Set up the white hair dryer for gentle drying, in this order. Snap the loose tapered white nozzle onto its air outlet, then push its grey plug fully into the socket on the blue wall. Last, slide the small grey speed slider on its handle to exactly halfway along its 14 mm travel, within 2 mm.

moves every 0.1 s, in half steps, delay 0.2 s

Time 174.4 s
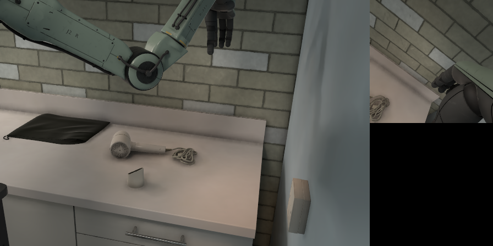C521 R523548547500600500522500598115t519487648i527625649m505626650r484626645e471555488

hold
Rm500498500
Ri497500500m500477498r500488501
Ri495500500m501448482r500451492
Ri493500499m502437455r502431465
Rm502456451r503443438
Rm502482467r504475447
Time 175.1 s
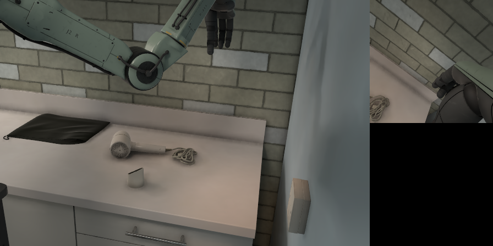C521 R523548547500600500522500598104t519487648i524625649m505596645r484604646e471555488

Rm501496487
Rm500499493r500500492
Rm500500494
R500504500
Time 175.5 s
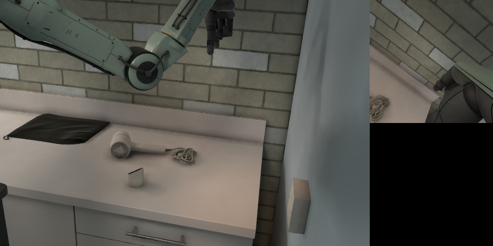C521 R523548547500600500522500598080t520487647i520621650m508553595r487548582e471555488

R500514500e500514500
R500528500e500530500
R500542500e500542500
R500550500e497548499
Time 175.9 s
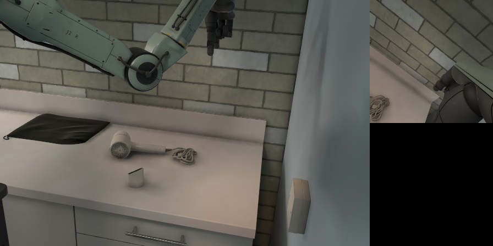C521 R523550547500600500522500598080t520487647i520621650m508553590r487548580e471556487

R500552500e496548498
R500542500e499542498
R497538499e500540500
R498538501e500540500
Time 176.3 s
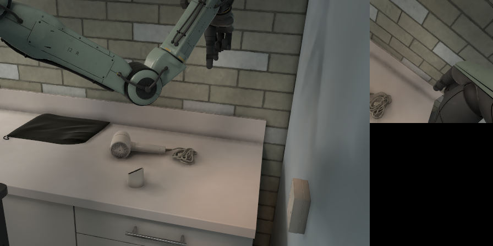C521 R523560547500600500522500598080t520487647i520621650m508553590r487548580e471566487

R500540500e500540500
R500538500e500538500
R500536500e500538500
R500536500e501538502
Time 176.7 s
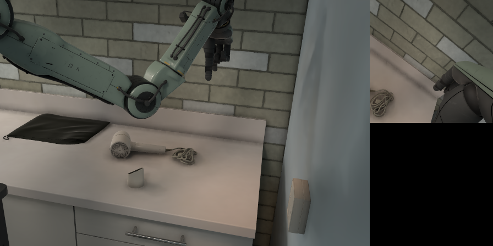C521 R523569547500600500522500598080t520487647i520621650m508553590r487548580e471575487

R500534500e503536501
R500524500e504528502
hold
hold
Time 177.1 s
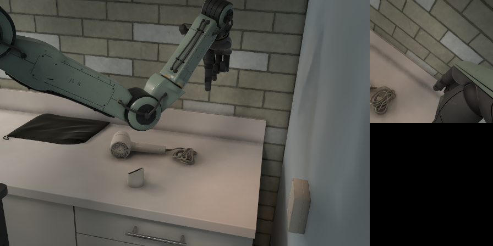C521 R523577547500600500522500598080t520487647i520621650m508553590r487548580e471583487

hold
hold
hold
R462536525503494489500t500502500i500499500
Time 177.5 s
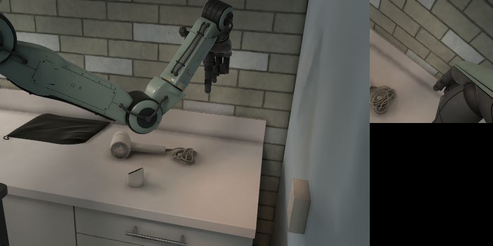C521 R523578547500600500522500598080t520487647i520621650m508553590r487548580e471585488

R424570548506486478500t500505501i500496500
R407582558504484475500t500508501i500494500
R407580558504484475500t500509501i500494499
R409582554506484475500t500510500
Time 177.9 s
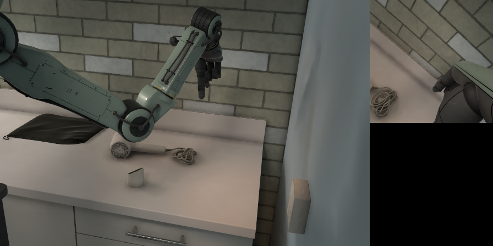C521 R516586552508600502517496599075t520490648i520615651m508553590r487548580e463594489

R414582551506484475500t500510500
R415582553506484475500t500510500i500497499
R412582555506484475500t500510500i500494500
R410582556506484475500t500511500i500491500
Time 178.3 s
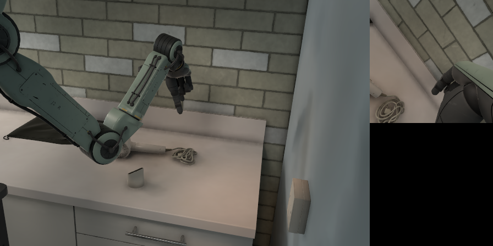C521 R496604564527596508504491600059t520502649i520609650m508553590r487548580e441612488

R411580553506484475500t500510500i500490500
R414582551506486475500t500509500i500490500
R420578550505486476500t500501500i500499500
R450548530503490486500t501511499i501489499m500500498r500500498
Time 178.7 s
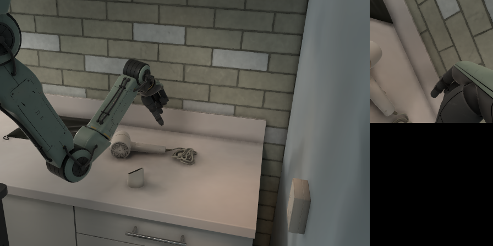C521 R477622577543589516490488599041t520515649i520599650m508553590r487548580e421623481

R483516510t499500500i500497500m500500501r499500500
Rt499499500m500500501r500500501
Rt500498500i499501500m500500501r500500501
R502500499500500500500
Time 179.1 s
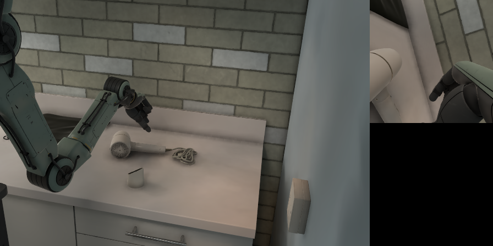C521 R466632584552583521482487597028t520524648i520589650m508553589r487548579e412627476

Rt500501500
R510520501
R530554503
R541576503
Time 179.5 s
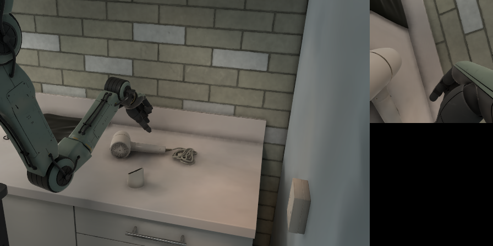C521 R467632584552583521482487597031t520521649i520591650m508552590r487548580e412627476

R541578503
R533566504
R524554505
R516542504
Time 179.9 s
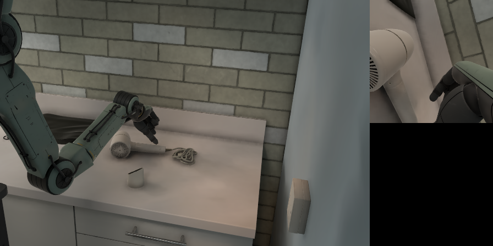C521 R474647585552583520482488597031t519521649i520590650m508552590r487548580e413627474

R514536503
R511526503
R504512502
hold
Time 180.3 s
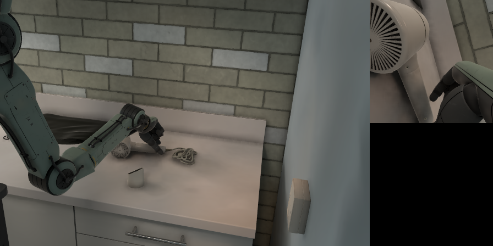C521 R479657586552583521482487597031t519521649i520590650m508552590r487548580e414627473

hold
hold
Rt500503500i500497500
Rt500505500i500495500
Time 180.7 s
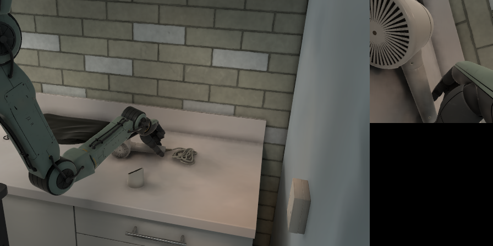C521 R479658586552583521482487597031t519521649i520590650m508552590r487548580e414627474

Ri500495500
Rt500504500i500495500
Rt500504500i500495500
Rt500504500i500495500
Rt500504500i501495500
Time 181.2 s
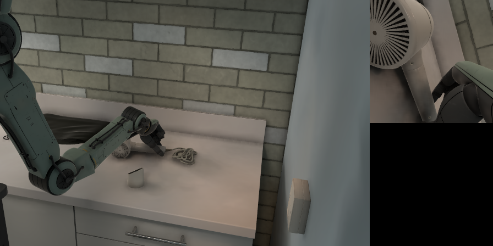C521 R479658586552583521482487597023t520526649i520585650m508552590r487548580e414627474

Rt500504500i501495500
Rt500504500i501495500
Rt499500500i500499500
Rt500510498i501489497m500500498r500500498
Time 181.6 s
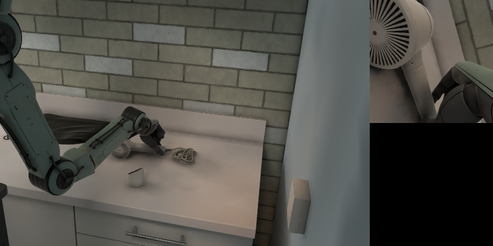C521 R479658586552583521482487597016t520531649i521580650m508552590r487548580e414627474

Rt502520494i503479493m500499496r500500496
Rt503528491i505473490
Ri504474490m500500496r500500496
Rt502527491i504473490m500500496r500500497
Rm500500496r500500497
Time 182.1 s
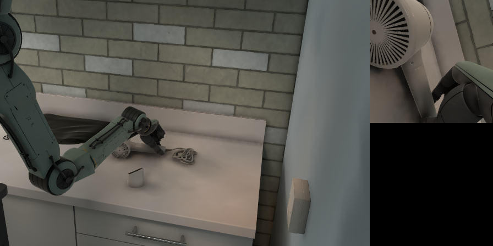C521 R479658586552583521482487597012t520533648i522578650m508552586r487548576e414627474

Rm500500496r500501497
hold
Rm500500496r500501497
R501500495500490500500
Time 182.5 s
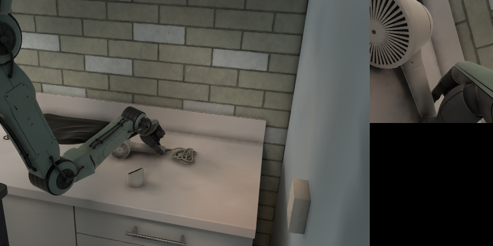C521 R479658586552583521482487597012t520534648i522578650m508552581r487549572e414627474

R506500490500476500500m500501497r500501497
R510502485500468500500
R513502483500464500500
R514502485500464500500m500501499r500502499
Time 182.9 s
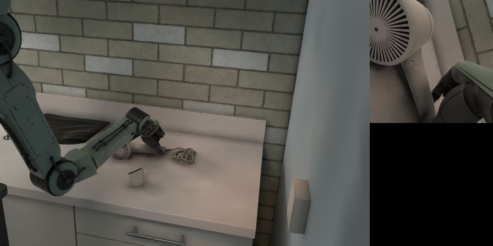C521 R480658585549583527471487595012t521534648i522578650m508553577r487550568e415627473

R515502486500464500500
R515502486498464501500
R516502488498464501500
R519502489498462501500
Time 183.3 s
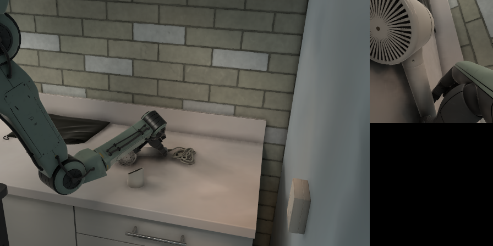C521 R482658582541582539447486583013t522534648i522578650m508554576r486552567e421626473

R519502489498462501500
R514502492500472500500
R507500496
R502500499497496499500
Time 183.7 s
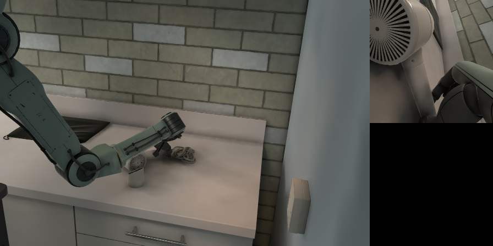C521 R485658580529583549426486566013t521534648i522578650m508554576r486552567e430621477

hold
hold
Rt500513497i501486496
Rt499500500i500499500
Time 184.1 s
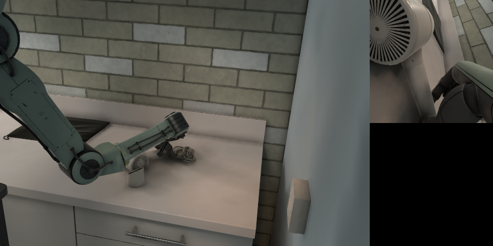C521 R485658580527583549424487564013t522534648i522578650m508554576r486552567e432620478

Rt500499500i500501500
hold
Rt500499500
Ri501500500
Rt500495500i500504500m500500501r500500501
Rt499491500i498509500m500499506r500498505
Rt499489500i498511499m500498509r500499506
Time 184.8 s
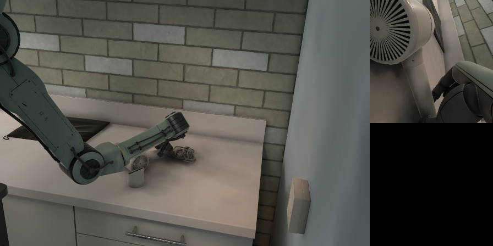C521 R485658580527583549424487564017t521531649i522581650m508554576r486552567e432620478

Rt498490500i498511499m500498509r500499506
Rt499492500i499508500m500500507r500499506
Rr500498505
Rm500501503r500498504
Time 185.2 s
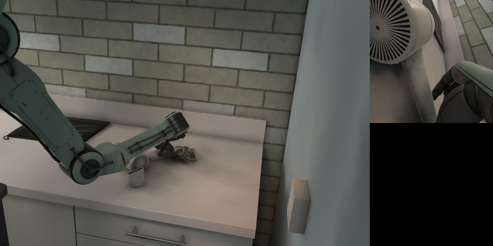C521 R485658580527583549424487564034t520519649i520594650m508551586r487551574e433620478

hold
R500498500
Rr500500501
R500486500
R500462500
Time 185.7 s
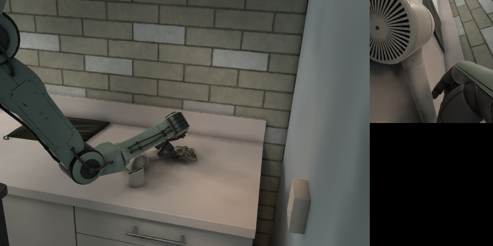C521 R485658580527583549424487564040t520516649i520597650m508553589r487548579e433620478

R500434500
R499410498498502501500
R493414492491512508500
R486440485480526517500
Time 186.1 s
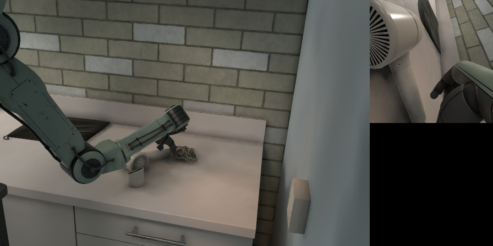C521 R485650580527583549424487564040t520515649i520597650m508553589r487548580e433620479

R479464477471536522500
R475480473468542524500
R475488470467546527500
R477490469467548527500
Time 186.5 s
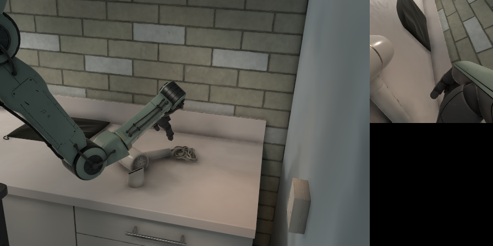C521 R482636576525591532438490578040t520515649i520597650m508553589r487548580e434618481

R477490469469550523500
R477492469471550522500
R476494468474552518500
R476494468478556513500
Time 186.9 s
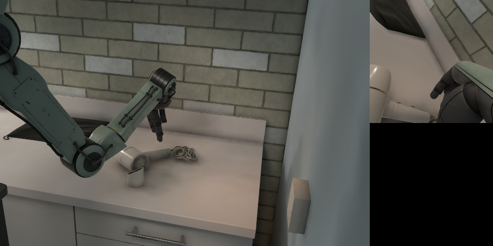C521 R476634568513599502472502596040t520515649i520597650m508553589r487548580e432618484

R475496466481558511500
R477498465482560509500
R477500465485560506500
R477502465490560503500
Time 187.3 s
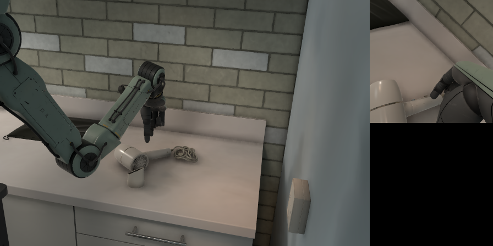C521 R470633559497598483513518598040t520515649i520597650m508553589r487548580e428619484

R476502463494562501500
R476504460497562499500
R474506460500560496500
R474506460503560493500
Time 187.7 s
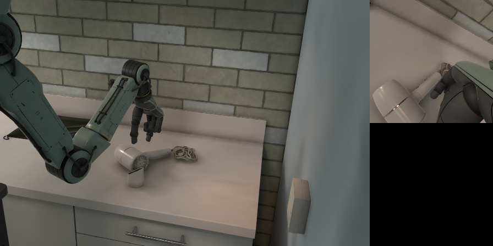C521 R465633551484597480556526579040t520515649i520597650m508553589r487548580e422623481

R474508460507560491500
R474510460510560489500
R472510461513560490500
R472512461516558488500
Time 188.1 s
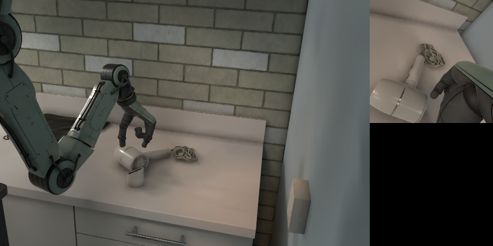C521 R459634542481598492587520545040t520515649i520597650m508553589r487548580e412628473

R472514461520556486500
R472514461524554486500
R470514462526550485500
R471516464529548485500
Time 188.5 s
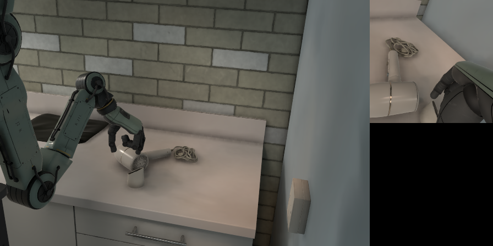C521 R453637534491599512600508503040t520515649i520597650m508553589r487548580e402632460

R472516465530546484500
R473516467527544484500
R474518469529544485500
R474518469530542484500
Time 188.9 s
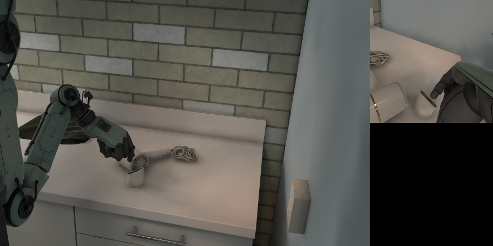C521 R448640527512593533594499467040t520515649i520597650m508553589r487548580e395633443

R475518470529542483500
R483512480522530489500
R493506492508512498500
hold
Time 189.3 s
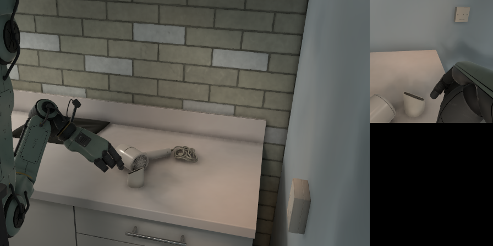C521 R443642520538581545578499437040t520515649i520597650m508553589r487548580e396632432

hold
R526508505502500499500
R550516510503500498500
R558518512504500495500
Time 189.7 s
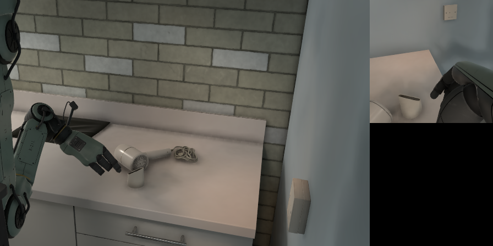C521 R443643519542578546574500433040t520515649i520597650m508553589r487548580e396632431

R556518511506500494500
R546522510
R537524511502500496500
R528528511
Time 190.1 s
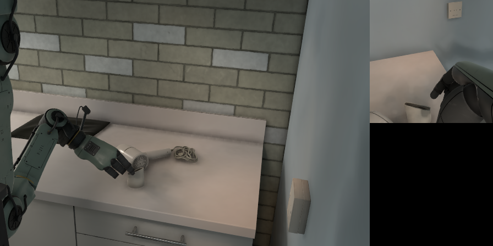C521 R455647522544576549574500433040t520515649i520597650m508553589r487548580e394632431

R521534511502500499500
R514536512
R511534510
R505520504
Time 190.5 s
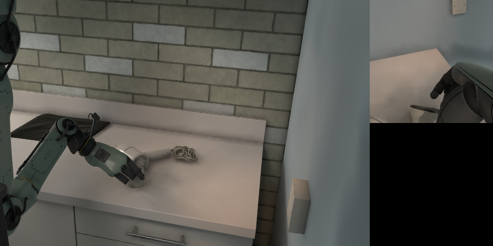C521 R461653524545574550574500433040t520515649i520597650m508553589r487548580e393632432

R501506502
hold
hold
Rt500502500i500498500
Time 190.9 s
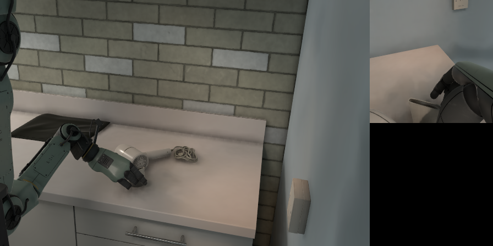C521 R463658526545574550574500433040t520515649i520597650m508553589r487548580e393632433

Rt500505500i500495500
hold
Rt500504500i500495500
Rt500504500i500495500
Ri500495500
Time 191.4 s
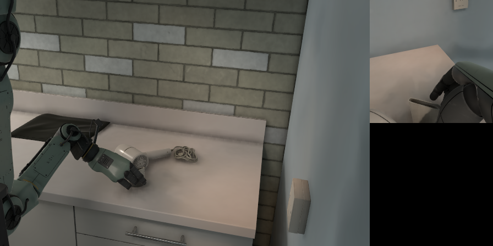C521 R463658526545574550574500433034t520520649i520593650m508553589r487548580e393632433

Rt500504500i500495500
Rt500504500i500495500
Rt500499500i500494500
Ri500494500
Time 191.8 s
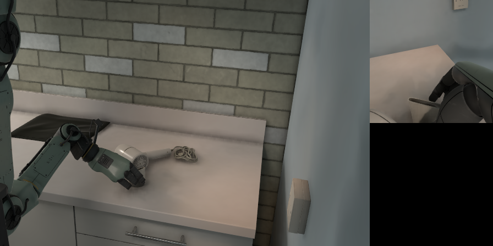C521 R463658526545574550574500433027t520524649i520586650m508553589r487548580e393632433

Rt500505499i500496499r500500499
Rt501512498i501494498m500500496r500500497
Rt500510499i500496499r500500496
Ri501494499m500500496r500500496
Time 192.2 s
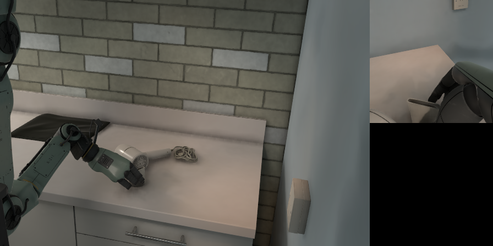C521 R463658526545574550574500433025t520523648i520583650m508553589r487548579e393632433

Rt500509499i501492499m500500496r500500497
Ri501491498m500500496r500500497
R500500500t501510498i501490498m500500496r500500497
R500494500m500500496r500501497
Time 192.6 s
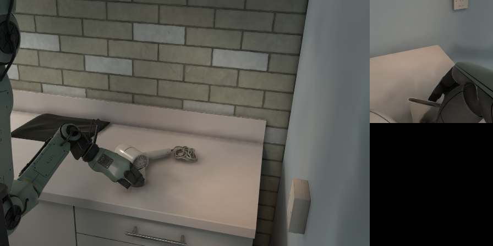C521 R463658526545574550574500433023t520526649i520583650m508553583r487548574e393632433

R498462504497498499500i501490498m500500496r500501497
R494426510493494500500m500500497r500501497
R487412529478486499500t501511499i502489498m500501497r500501497
R479414547462476499500t501513498i502487497r500501498
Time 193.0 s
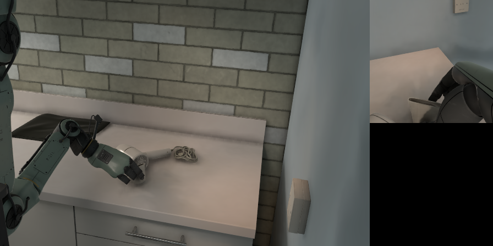C521 R462652526544575549575499434023t520526648i520583650m508553578r487549570e393632434

R475418559456470501500r500502499
R474424562453468500500t501514497i502486497
R471430564451468499500
R468438568448466498500
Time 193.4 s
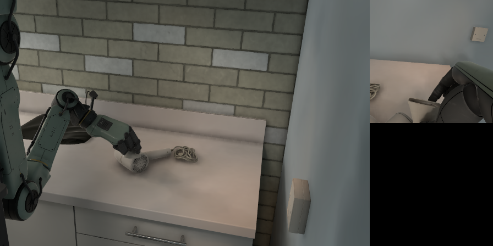C521 R457634536536587534586483452023t520526649i520582650m508554576r487551568e397633450

R468454571446462500500
R466470572444462501500
R465488570446464500500
R463506571447462501500
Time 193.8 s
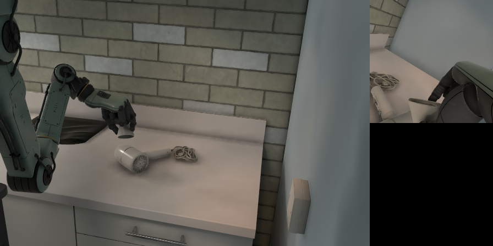C521 R450622550531595505594469487022t520527649i520583650m508554576r487552568e398629474

R462528569447462501500
R464546568446462500500
R464560568449464500500
R466572564452466501500
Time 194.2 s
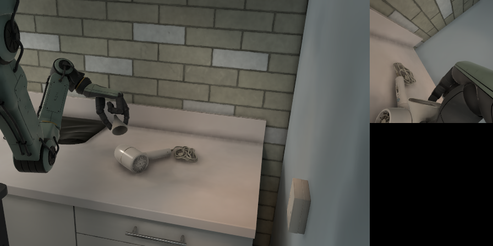C521 R442625564535590474592472527022t520527649i520583650m508554576r487552568e396622490

R468576559456468501500
R471574550462472502500
R473570544467474503500
R479562538472476503500
